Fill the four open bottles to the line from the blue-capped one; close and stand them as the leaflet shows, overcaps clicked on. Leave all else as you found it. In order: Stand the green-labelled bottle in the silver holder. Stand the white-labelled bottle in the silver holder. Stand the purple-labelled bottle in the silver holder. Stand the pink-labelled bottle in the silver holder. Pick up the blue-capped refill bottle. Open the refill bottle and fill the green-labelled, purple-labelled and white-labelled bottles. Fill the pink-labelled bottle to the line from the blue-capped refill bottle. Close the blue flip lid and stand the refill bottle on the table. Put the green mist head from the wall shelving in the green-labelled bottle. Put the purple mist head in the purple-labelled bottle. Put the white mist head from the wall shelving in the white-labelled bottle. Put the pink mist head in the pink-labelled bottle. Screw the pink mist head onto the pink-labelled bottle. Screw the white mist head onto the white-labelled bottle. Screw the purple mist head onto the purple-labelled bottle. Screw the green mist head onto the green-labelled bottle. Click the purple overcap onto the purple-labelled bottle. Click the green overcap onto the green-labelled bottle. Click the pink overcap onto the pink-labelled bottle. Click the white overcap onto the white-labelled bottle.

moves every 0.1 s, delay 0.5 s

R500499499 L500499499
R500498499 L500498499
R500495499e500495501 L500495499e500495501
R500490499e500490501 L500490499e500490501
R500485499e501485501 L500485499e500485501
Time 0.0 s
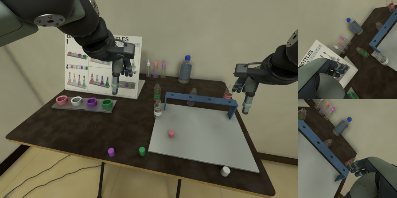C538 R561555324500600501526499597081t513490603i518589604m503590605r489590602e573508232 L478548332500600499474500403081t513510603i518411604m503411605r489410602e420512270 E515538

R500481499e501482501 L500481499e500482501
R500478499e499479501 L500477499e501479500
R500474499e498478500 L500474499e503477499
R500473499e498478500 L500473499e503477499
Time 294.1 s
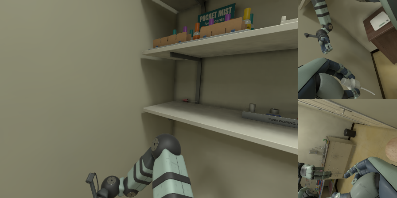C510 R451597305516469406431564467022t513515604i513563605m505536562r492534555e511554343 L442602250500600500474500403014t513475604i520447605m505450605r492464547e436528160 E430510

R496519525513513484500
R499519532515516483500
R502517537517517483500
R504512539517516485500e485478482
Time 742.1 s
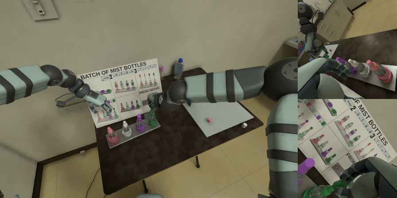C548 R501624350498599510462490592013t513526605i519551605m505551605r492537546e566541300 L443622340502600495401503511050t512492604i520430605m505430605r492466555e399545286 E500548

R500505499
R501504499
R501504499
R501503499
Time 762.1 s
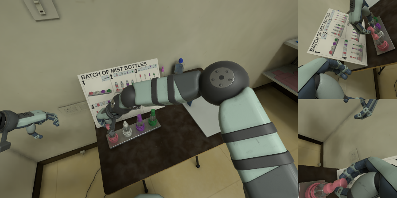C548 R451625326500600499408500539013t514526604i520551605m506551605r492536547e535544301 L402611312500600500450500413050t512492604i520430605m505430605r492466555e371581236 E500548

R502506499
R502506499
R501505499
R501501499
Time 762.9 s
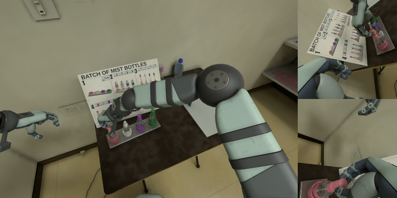C548 R451630327500600499408500539013t513526604i520551605m506551605r492536547e534546302 L402611312500600500450500413050t512492604i520430605m505430605r492466555e371581236 E500548

R501502500
R501502499
R502503498
hold
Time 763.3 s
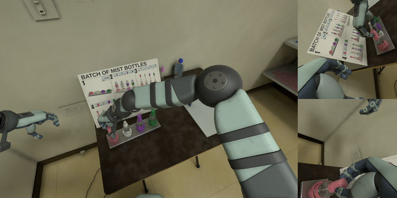C548 R451631326500600499408500539013t513526604i520551605m506551605r492536547e534547302 L402611312500600500450500413050t512492604i520430605m505430605r492466555e371581236 E500548

R502504499
R501505499
R501506499
R502499499
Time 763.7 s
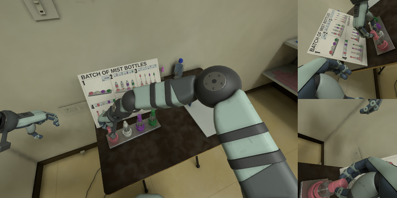C548 R451631327500600499408500539013t513526604i520551605m506551605r492536547e534547302 L402611312500600500450500413050t512492604i520430605m505430605r492466555e371581236 E500548

hold
hold
hold
hold
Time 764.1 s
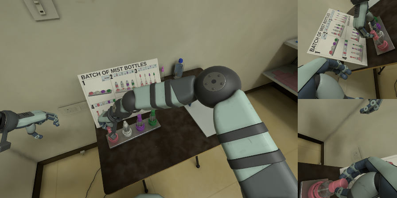C548 R451631327499600500408500539013t513525604i520551605m506551604r492536547e534548303 L402611312500600500450500413050t512492604i520430605m505430605r492466555e371581236 E500548

hold
hold
hold
hold
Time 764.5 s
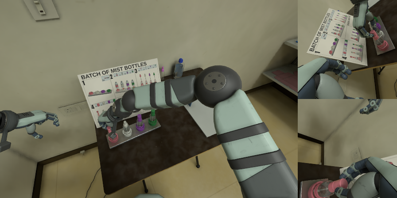C548 R451631327500600499408500539013t513525604i520551605m506551605r492536547e534547302 L402611312500600499450499413050t512492604i520430605m505430605r492466555e371581236 E500548

R501501498
hold
R501502499
hold
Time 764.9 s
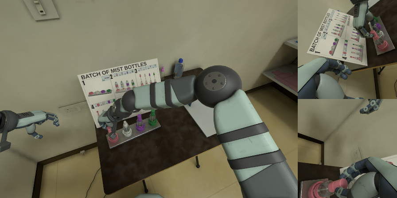C548 R451631327500600499408500539013t513525604i520551605m506551605r492536547e534547302 L402611312500600500450500413050t512492604i520430605m505430605r492466555e371581236 E500548

R502502499
R502503498
hold
R501499499500500500500
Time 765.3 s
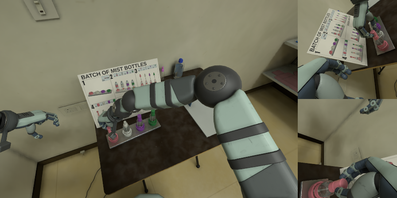C548 R451631327500600499408500539013t513525604i520551605m506551605r492536547e534547302 L402611312500600500450500413050t512492604i520430605m505430605r492466555e371581236 E500548

hold
hold
hold
hold
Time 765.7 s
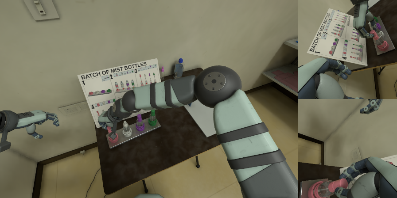C548 R451631327500600500408500539013t513525604i520551605m506551605r492536547e534547303 L402611312500600500450500413050t512492604i520430605m505430605r492466555e371581236 E500548

hold
hold
hold
R501499499
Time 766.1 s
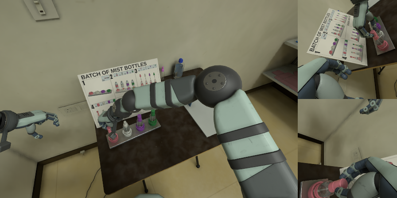C548 R451631327500600500408500539013t513525604i520551605m506551605r492536547e534547302 L402611312500600499450500413050t512492604i520430605m505430605r492466555e371581236 E500548

R501491499500500499500
R501483499
R501479499
R501480499
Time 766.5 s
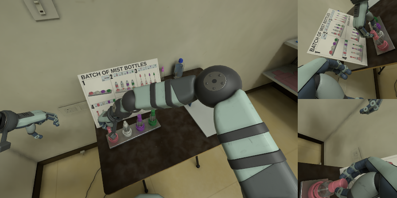C548 R451631327500600500408500539013t513525604i520551605m506551605r492536547e534547302 L402611312500600500450500413050t512492604i520430605m505430605r492466555e371581236 E500548

R501488499499500500500
hold
hold
R501499499
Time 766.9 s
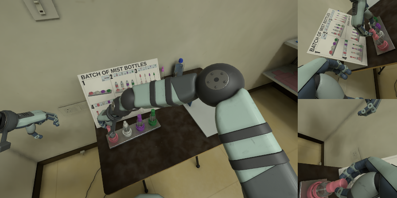C548 R451628326501600499408501539013t513525604i520551605m506551605r492536547e534545301 L402611312500600499450500413050t512492604i520430605m505430605r492466555e371581236 E500548

hold
hold
hold
hold
